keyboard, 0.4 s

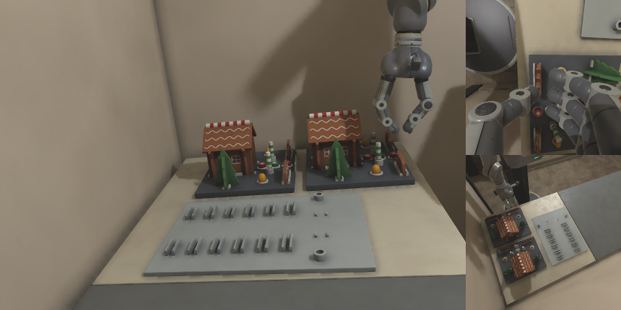R 357 310 1050, -15 98 -11, -97 -13 19, 11, tips 0 -18 176, 30 16 178, 0 16 179, -30 17 179. Base. Camera 446, -4 30 95, 99 13 0

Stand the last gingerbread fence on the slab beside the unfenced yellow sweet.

> a1 r44 w1 z34 thumb 0 -21 0 index 0 19 0 middle 0 19 0 ring 0 19 0
